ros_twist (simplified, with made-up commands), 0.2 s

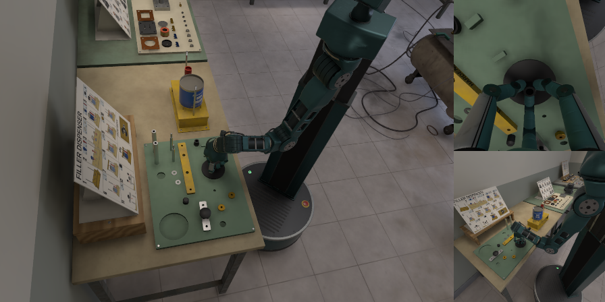R 357 -249 798, 0 0 -100, 26 96 0, 15, tips 0 -16 152, 14 8 153, -14 8 152. Base. Camera 1084 73 1974, -56 -22 -80, -51 85 13

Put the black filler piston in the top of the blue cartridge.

twist: {linear: {x: -0.003, y: -0.004, z: 0.012}, angular: {x: 0.00, y: 0.01, z: -0.03}}
gripper: {position: 0.000}
thumb: {thumb_x: 0.000, thumb_y: 0.000, thumb_z: 0.000}
index: {index_x: 0.000, index_y: 0.000, index_z: 0.000}
middle: {middle_x: 0.000, middle_y: 0.000, middle_z: 0.000}
cmd_vel: {linear: {x: 0.000, y: 0.000}, angular: {z: 0.00}}
